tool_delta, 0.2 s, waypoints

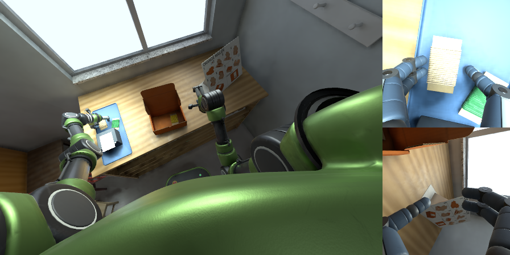R 31 595 474, -31 45 84, -16 -89 42, 48, tips 0 -33 129, 12 32 131, -12 32 131. L -652 842 415, -21 95 23, 82 5 56, 66, tips 0 42 146, 12 -41 146, -12 -41 146. Base. Camera 1645, 0 91 41, 100 0 0

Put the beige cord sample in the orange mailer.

R500500501500500500499t500500500i500500500m500500500 L500500503501500500480t500495500i500505500m500505500 B500500500
